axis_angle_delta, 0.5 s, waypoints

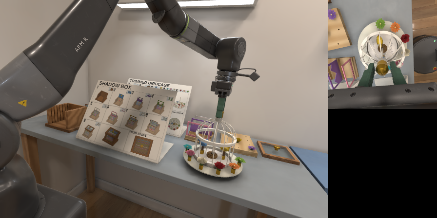R 533 -407 1013, 1 0 -100, -99 15 0, 35. Base. Camera -93 -362 1162, 93 26 -25, 29 -95 9

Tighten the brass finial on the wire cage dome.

position: 0.0 0.0 0.0; rotation: 0.00 0.00 1.00 48.9; gripper: 2.7
base: 0.0 0.0 0.0
